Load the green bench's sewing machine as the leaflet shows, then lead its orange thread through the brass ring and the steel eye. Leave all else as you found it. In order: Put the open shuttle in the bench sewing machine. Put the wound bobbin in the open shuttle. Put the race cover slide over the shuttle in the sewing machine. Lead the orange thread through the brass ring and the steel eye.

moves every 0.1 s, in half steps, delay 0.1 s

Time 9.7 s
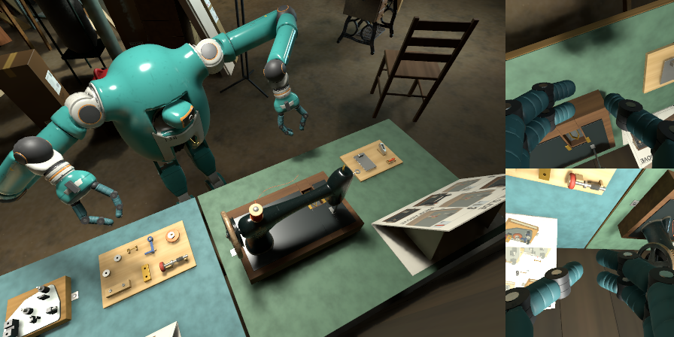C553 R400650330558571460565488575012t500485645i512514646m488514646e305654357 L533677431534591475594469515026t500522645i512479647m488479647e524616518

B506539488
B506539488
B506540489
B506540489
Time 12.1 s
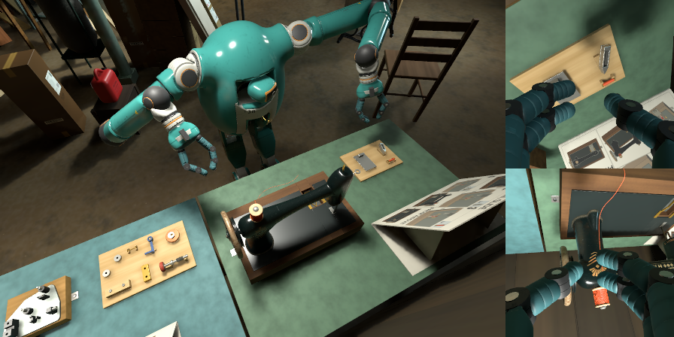C553 R459650367550571451578488562012t500485645i512514646m488514646e371654411 L607677443529591469595469498026t500522645i512479647m488479647e615616530

B502513496
B502511497
B501509498
B501506498
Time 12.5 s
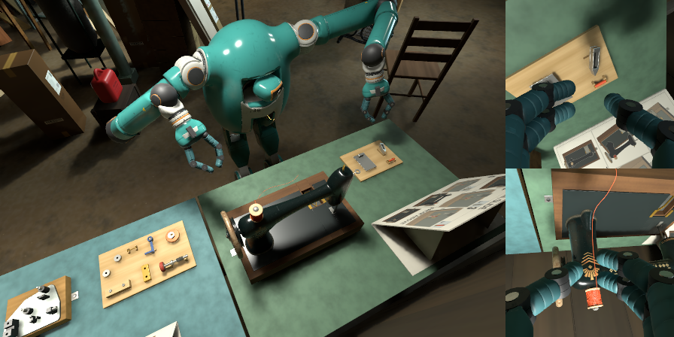C553 R463650369550571450578488561012t500485645i512514646m488514646e376654414 L612677443529591469595469497026t500522645i512479647m488479647e622616530

B500504499
hold
hold
hold
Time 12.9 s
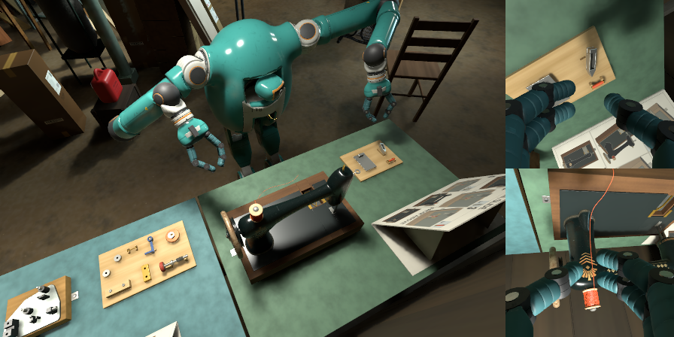C553 R464650370550571450578488561012t500485645i512514646m488514646e377654415 L614677443529591469595469496026t500522645i512479647m488479647e624616531

hold
hold
hold
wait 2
E488501
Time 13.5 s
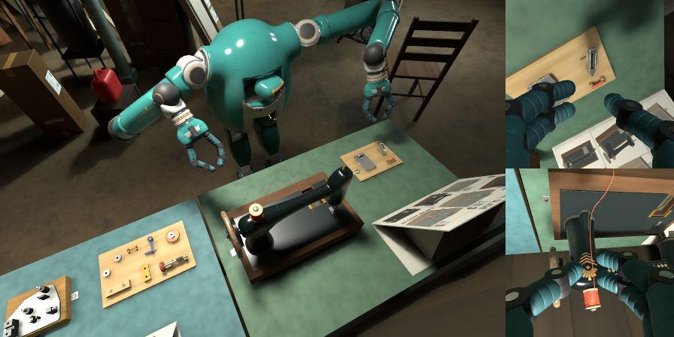C553 R464650370550571450578488561012t500485645i512514646m488514646e377654415 L613677443529591469595469496026t500522645i512479647m488479647e624616531

E462504
E434507
E418508
E425507
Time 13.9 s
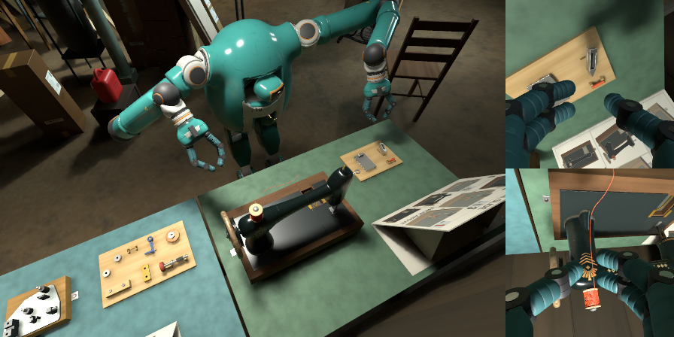C553 R464650370550571450578488561012t500485645i512514646m488514646e377654415 L614677443529591469595469496026t500522645i512479647m488479647e624616531

E451504
hold
hold
hold
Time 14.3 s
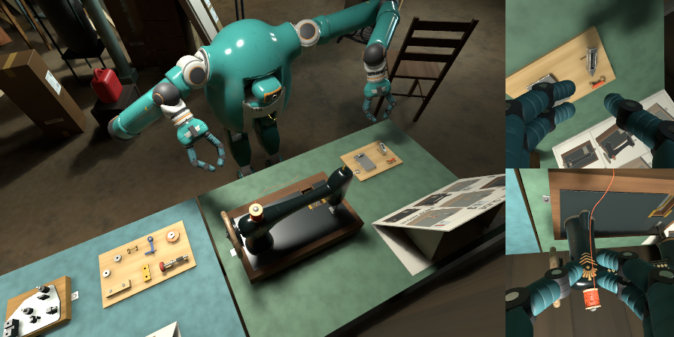C553 R464650370550571450578488561012t500485645i512514646m488514646e377654415 L614677443529591469595469496026t500522645i512479647m488479647e624616531

hold
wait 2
L510516492507500507500
L519534481513502518500
L529550473520504532500
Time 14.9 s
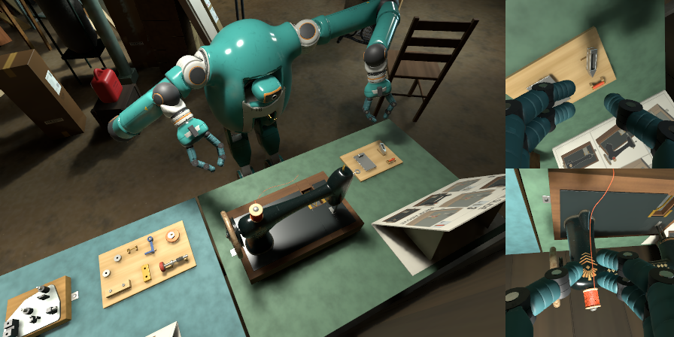C553 R464650370550571450578488561012t500485645i512514646m488514646e377653415 L614678443527592471596471496026t500522645i512479647m488479647e624617530

L536560471524506544500
L537562469520506551500
L536558471511506550500
L532554476503504540500
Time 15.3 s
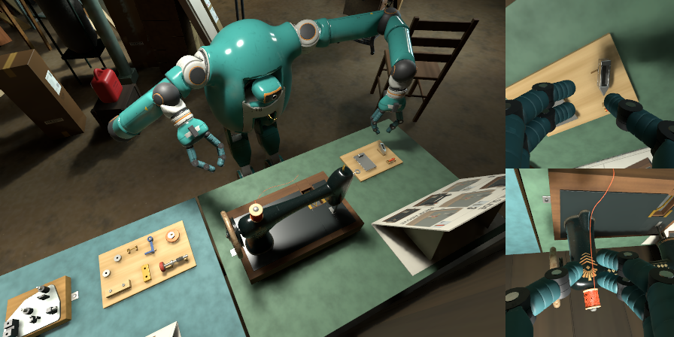C553 R464650370550571450578488561012t500485645i512514646m488514646e377654415 L620690437496599486599503490026t500522645i512479647m488479647e627626520

L527548480499504528500
L521538485500502514500
L514526490500500504500
L506512494
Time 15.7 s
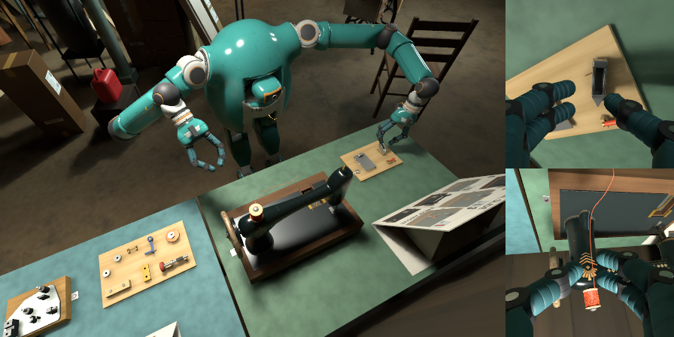C553 R464650370550571450578488561012t500485645i512514646m488514646e377654415 L626701432472595488596526487026t500522645i512479647m488479647e627636512

hold
hold
L500508500501498498500
L497516501
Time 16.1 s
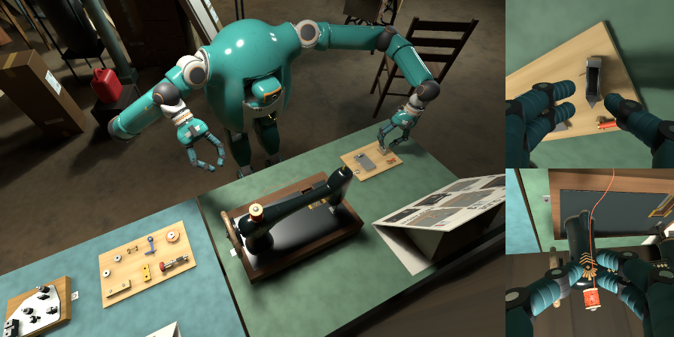C553 R464650370550571450578488561012t500485645i512514646m488514646e377653415 L626702432472595487596526487026t500522645i512479647m488479647e627637511

L494520501500498500500
L494522501
L497518501
L500512500
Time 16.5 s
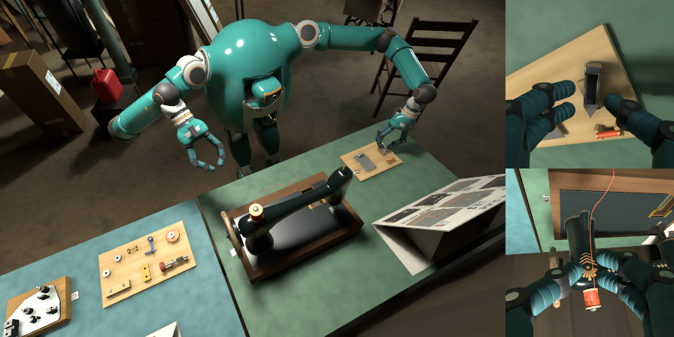C553 R464650370550571450578488561012t500485645i512514646m488514646e377654415 L626706432473595487596526489026t500522645i512479647m488479647e627639511

L501506498
hold
L502500501
hold
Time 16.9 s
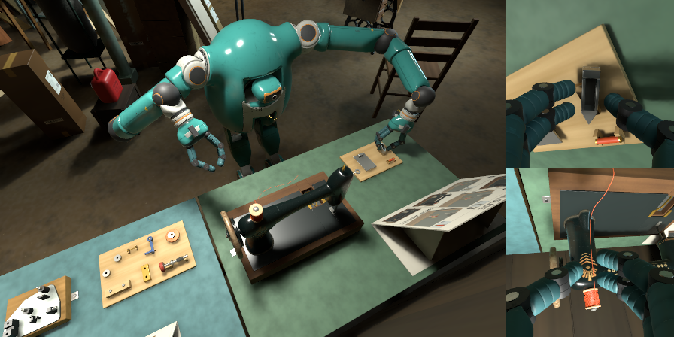C553 R464650370550571450578488561012t500485645i512514646m488514646e377654415 L625708432473595487596526488026t500522645i512479647m488479647e626640511

L500500500
hold
Lt500495500i500505500m500505500
hold
Lt500495500i500505500m500505500
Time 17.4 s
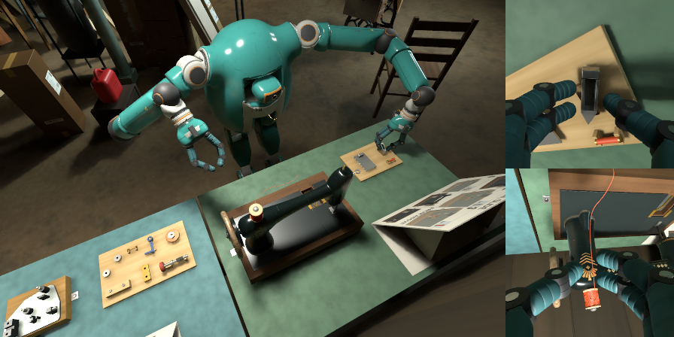C553 R464650370550571450578488561012t500485645i512514646m488514646e377654415 L626708432473595487596526488022t500520645i512481647m488481647e626640511

Lt500495500i500505500m500505500
Lt500495500i500505500m500505500
Lt500495500i500505500m500505500
Lt500498499i500502499m500502499
Lt500493496i500506497m500506497
Lt500488494i500509496m500509496
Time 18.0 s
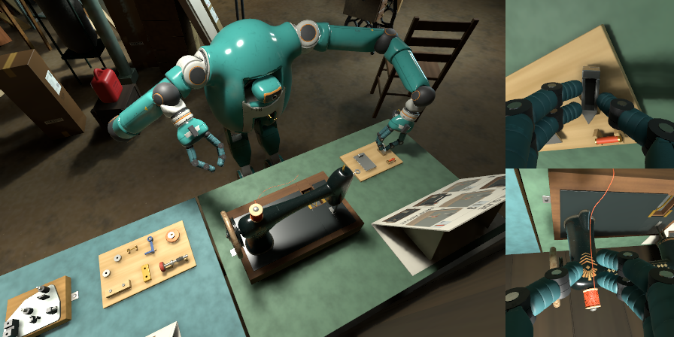C553 R464650370550571450578488561012t500485645i512514646m488514646e377654415 L626708432473595487596526488013t500515646i512486647m488486647e626639511

Lt500487494i500510496m500509496
Lm500509496
Lt500488495
hold
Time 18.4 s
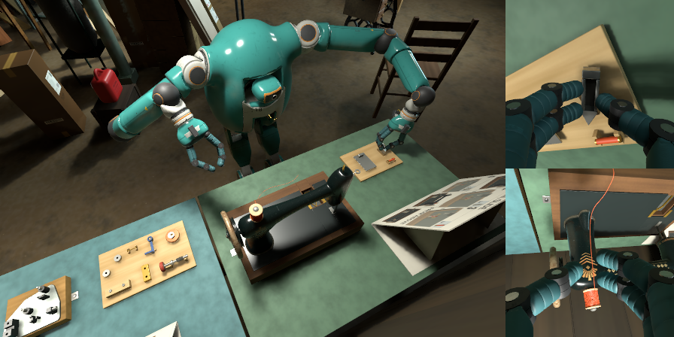C553 R464650370550571450578488561012t500485645i512514646m488514646e377654415 L626708432473595487596526488011t500514645i512486646m488487646e626640511

hold
L500490500
L498476499
L487458491502498501500
